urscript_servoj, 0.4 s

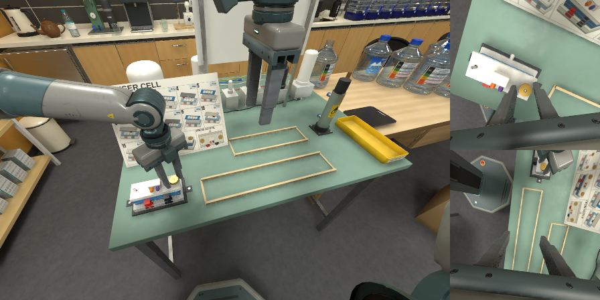R joints 125 34 -93 113 -56 94 -19, 467 -130 1118, 0 0 -100, 99 15 0, 68. L joints 104 32 -105 125 -84 78 131, 476 113 875, 0 0 -100, 66 -75 0, 37. Torso joints 607. Base. Camera 136 -11 1334, 70 -9 -71, -13 -99 0
servoj([2.1900, 0.5979, -1.6237, 1.9772, -0.9857, 1.6421, -0.3308]) # right
rq_move(119) # right
servoj([1.8118, 0.5650, -1.8273, 2.1732, -1.4733, 1.3529, 2.2914]) # left
rq_move(181) # left
set_torso([0.607])
set_base([0.000, 0.000, 0.0000])

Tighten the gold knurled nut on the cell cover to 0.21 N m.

servoj([2.1892, 0.5981, -1.6241, 1.9783, -0.9868, 1.6410, -0.3304]) # right
servoj([1.8310, 0.5574, -1.8530, 2.1716, -1.4651, 1.3332, 2.9720]) # left
set_base([0.000, 0.000, 0.0004])
